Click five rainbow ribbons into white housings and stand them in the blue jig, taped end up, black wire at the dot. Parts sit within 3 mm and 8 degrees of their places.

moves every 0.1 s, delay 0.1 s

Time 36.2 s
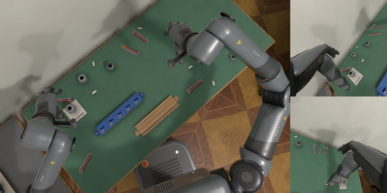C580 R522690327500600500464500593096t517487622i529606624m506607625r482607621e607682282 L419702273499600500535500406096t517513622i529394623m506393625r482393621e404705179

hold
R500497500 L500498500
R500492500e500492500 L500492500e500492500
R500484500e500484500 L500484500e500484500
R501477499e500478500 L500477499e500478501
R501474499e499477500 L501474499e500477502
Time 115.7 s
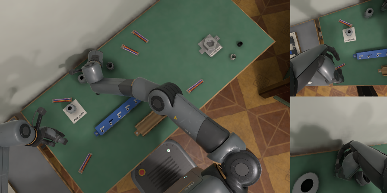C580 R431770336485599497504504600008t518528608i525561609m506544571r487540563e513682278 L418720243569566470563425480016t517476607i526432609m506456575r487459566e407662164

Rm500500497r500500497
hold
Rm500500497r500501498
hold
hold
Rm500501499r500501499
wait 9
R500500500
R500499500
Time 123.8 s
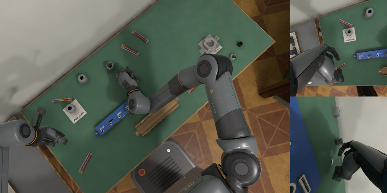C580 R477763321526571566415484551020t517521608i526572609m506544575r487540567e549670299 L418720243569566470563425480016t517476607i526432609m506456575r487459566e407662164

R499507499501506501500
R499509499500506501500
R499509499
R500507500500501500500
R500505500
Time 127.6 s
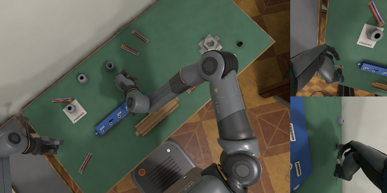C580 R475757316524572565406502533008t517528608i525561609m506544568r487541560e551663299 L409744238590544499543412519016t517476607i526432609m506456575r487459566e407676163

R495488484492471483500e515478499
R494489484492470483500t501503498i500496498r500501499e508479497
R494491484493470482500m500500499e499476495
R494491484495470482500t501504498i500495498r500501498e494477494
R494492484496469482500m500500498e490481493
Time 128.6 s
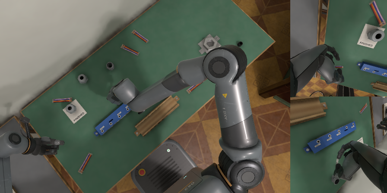C580 R467748299498576565452556432007t517528608i525561609m506544566r487542558e548641294 L409744238590544499544412519016t517476607i526432609m506456575r487459566e407676163

R494498482502469482500
R495499483502469482500
R495500483503469482500
R495501483504469483500
R494502483505469483500e472503486
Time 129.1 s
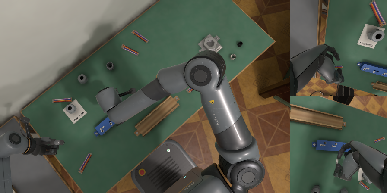C580 R464747289485576563517565426007t517528608i525561609m506544566r487542558e535641289 L409744238590544499544412519016t517476607i526432609m506456575r487459566e407676163

R494503483506469483500e470503483
R494503483507469483500t501503499i500496498m500501499e472504483
R494504483508470484500i500495498e473505482
R494505483509470484500e472505479
R495506483510470484500t500502499i500496498m500500501r500500501e473505477
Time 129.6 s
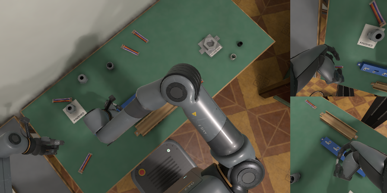C580 R461749280473575560571558460008t518528608i525561609m506545565r487542558e520643281 L409744238590544499544412519016t517476607i526432609m506456575r487459566e407676163

R495507482510470485500t500503499e474506476
R495508482511470485500e475506474
R495510482512470485500t500502499m500499502r500500501e478513478
R496512483513471486500e484524488
R496515485512474487500t501503498e489530495
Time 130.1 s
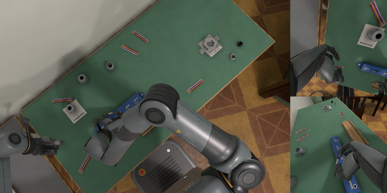C580 R457754270460573556592535519008t517528608i525560609m506544567r487542559e506647268 L409744238590544499544412519016t517476607i526432609m506456575r487459566e407676163

R496516487510478489500m500500499e492533498
R497516490508484493500t501504498i500496498r500500499e495528499
R499515493505490496500e498525501
R500511497t500502499i500497499r500499500e500517502
R500508499501499500500m500500501r500500501
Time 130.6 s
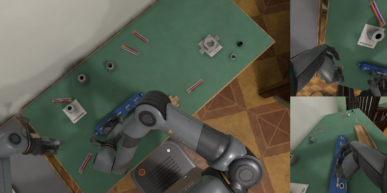C580 R456762264454571553585517551007t517528608i525561609m506544567r487542559e502663267 L409744238590544499544412519016t517476607i526432609m506456575r487459566e407676163

Ri500497498r500500502
Rm500500502 L500500500
hold
hold
hold
hold
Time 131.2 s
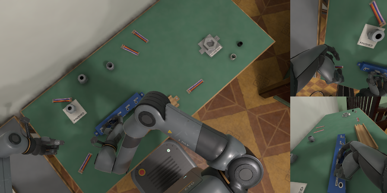C580 R456763264454571554584517551008t517528608i525561609m506544569r487542561e502665266 L409744238590544499544412519016t517476607i526432609m506456575r487459566e407676163

hold
R502500500500499500500
hold
R502500500500499500500
R502501499500499499500
R502501499
hold
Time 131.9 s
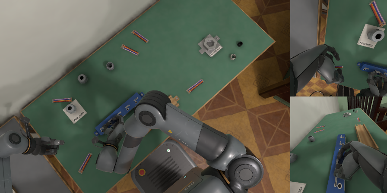C580 R456763264453571553584516552008t517528608i525561609m506544569r487542561e502665267 L409744238590544499544412519016t517476607i526432609m506456575r487459566e407676163

hold
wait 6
R500501500499500501500
R500502500
R500503500
hold
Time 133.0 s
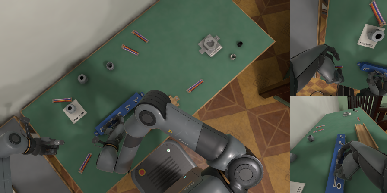C580 R457764264453571552584517552008t517528608i525561609m506544569r487542561e503665267 L409744238590544499544412519016t517476607i526432609m506456575r487459566e407676163

hold
hold
hold
hold
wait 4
R500499500
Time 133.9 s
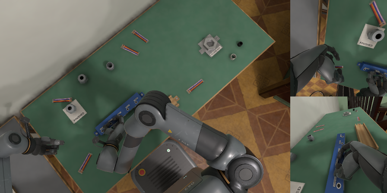C580 R457764264453571552583517552007t517528608i525561609m506544569r487542561e503666267 L409744238590544499544412519016t517476607i526432609m506456575r487459566e407676163

R500497500499499499500
R500496500498499498500
R500496500497499496500
R500497500495499494500
R500497500493498492500
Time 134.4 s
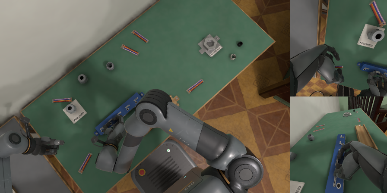C580 R457763264455574550583516553007t517528608i525561609m506544569r487542561e503664268 L409744238590544499544412519016t517476607i526432609m506456575r487459566e407676163

R500498501491498491500
R500498501491498491500
R500498501491498491500
R500499500492498492500
R500499500494498493500
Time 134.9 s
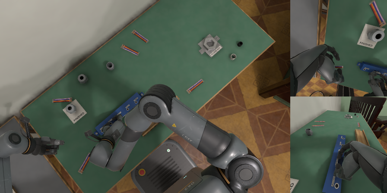C580 R457762264466587536583510554007t517528608i525561609m506544569r487542561e506662272 L409744238590544499544412519016t517476607i526432609m506456575r487459566e407676163

R500499500496498495500
R500499500497499497500
hold
hold
hold
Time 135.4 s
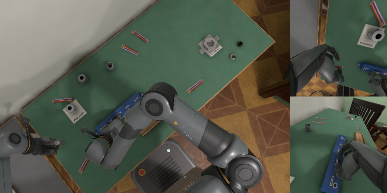C580 R457762263473592528583508555007t517528608i525561609m506544569r487542561e507662273 L409744238590544499544412519016t517476607i526432609m506456575r487459566e407676163

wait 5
L500499500
hold
hold
hold
L500500500
hold
hold
hold
R500500501499500501500
R500501501
R501503500498501501500
R501504500498501502500
R500503500
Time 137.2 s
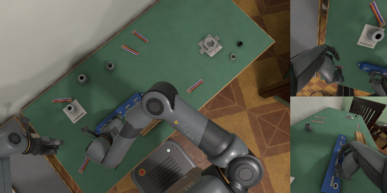C580 R457763264472592527583510555007t517528608i525561609m506544569r487542561e508662274 L409744238590544499544412519016t517476607i526432609m506456575r487459566e407676163

R501503500
hold
hold
R500501500
hold
